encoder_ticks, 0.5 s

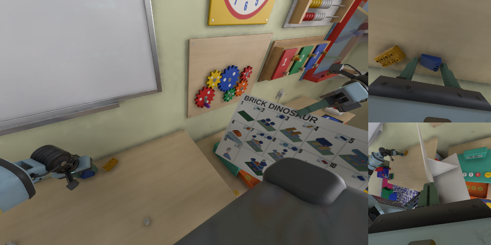R joints 145 117 -90 101 -54 98 -15, 289 -553 320, 43 59 -68, 32 -81 -50, 3. L joints 102 33 -97 75 -109 61 -136, 638 222 21, 29 -3 -96, 7 100 -1, 59. Torso joints 427. Base. Camera 178 -40 565, 67 -36 -65, -47 -88 0
3692,3378,1024,3196,1428,3160,1880,3,3205,2423,940,2900,812,2738,502,59,427,0,0,2048

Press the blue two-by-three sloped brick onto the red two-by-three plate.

3692,3377,1024,3194,1431,3161,1882,0,3200,2423,938,2898,807,2732,504,45,427,0,0,2048
